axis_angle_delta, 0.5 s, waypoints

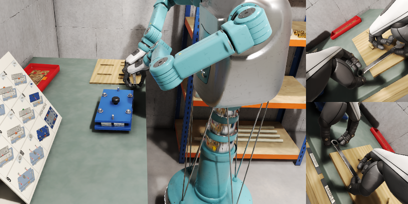R 405 -232 9, 0 0 -100, 94 35 0, 15, tips 17 26 107, 17 69 108, 6 43 74. L 400 -124 21, -1 -21 -98, -100 4 0, 29, tips 15 -25 124, 24 -68 125, 7 -69 125. Base. Camera 472 1142 635, -11 -87 -49, -99 10 5

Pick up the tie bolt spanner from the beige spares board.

right position: 0.0 -0.1 -0.3; rotation: -0.99 0.11 -0.07 0.3; gripper: 1.5; thumb: 0.0 0.0 0.0; index: 0.0 0.0 0.0; middle: 0.0 0.0 -0.1
left position: 0.0 0.0 -0.3; rotation: -0.45 0.55 0.70 0.7; gripper: 2.1; thumb: 0.0 -0.4 0.0; index: 0.0 0.4 0.0; middle: 0.0 0.5 0.0
base: 0.0 0.0 0.0
